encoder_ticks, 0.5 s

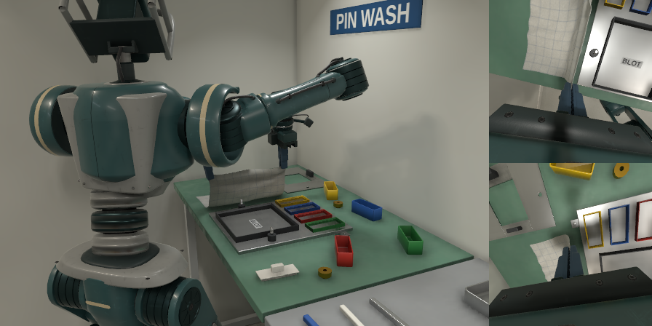R joints 116 51 -122 108 -83 69 102, 465 -243 124, 12 2 -99, -75 -65 -10, 2. L joints 95 6 -94 119 81 -85 64, 304 -57 124, 20 -7 -98, -75 -65 -10, 2. Torso joints 400. Base. Camera -753 -573 484, 90 34 -27, 35 -94 -4
3370,2630,656,3279,1105,2836,3204,2,3133,2117,984,3401,2971,1078,2776,2,400,0,0,2048

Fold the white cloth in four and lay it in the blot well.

3314,2432,673,3101,1159,2910,3213,0,3076,2282,1007,3372,3029,1145,2578,0,400,0,0,2048
